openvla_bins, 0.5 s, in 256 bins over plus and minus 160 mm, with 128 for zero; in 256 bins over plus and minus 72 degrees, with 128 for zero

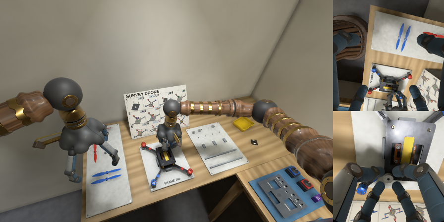R 9 194 921, -5 73 68, -93 -29 24, 29, tips 0 -24 179, 25 0 179, 0 24 179, -25 0 179. L -271 166 584, -6 74 67, -97 -20 13, 150, tips 0 85 179, 85 0 179, 0 -85 179, -85 0 179. Base. Camera 852, 6 -73 -68

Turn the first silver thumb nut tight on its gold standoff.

128 128 128 133 59 64 38 128 128 128 128 128 128 128 128 128 128 128 128 128 128 128 128 128 128 196 128 128 128 128 128 128 128 128 128 128 128 128 128 128 128
